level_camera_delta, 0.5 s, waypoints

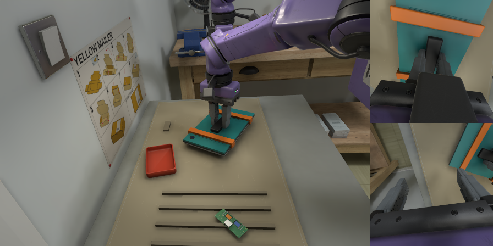R 98 284 762, 0 100 0, -10 0 -100, 94. L 63 393 591, 0 100 0, 83 0 -56, 25. Base. Camera 449, -6 55 83, 99 10 0

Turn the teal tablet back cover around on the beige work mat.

R500500500 L495499480500590500476
